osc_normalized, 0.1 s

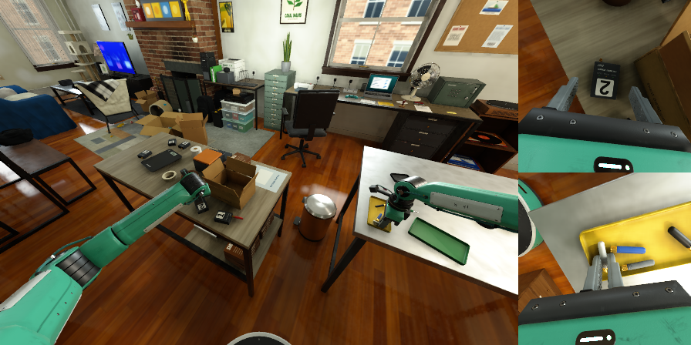R 547 -510 86, 0 0 -100, 82 -57 -1, 9. L 683 286 87, 44 23 -87, 46 -89 0, 80. Base. Head 0 40. Camera 140 -1 710, 76 0 -65, 0 -100 0

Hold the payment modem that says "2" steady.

[0.000, 0.000, 0.000, 0.000, 0.000, 0.000, 0.88, 0.000, 0.000, 0.000, 0.000, 0.000, 0.000, -0.46, 0.000, 0.000, 0.000, 0.000, 0.000]
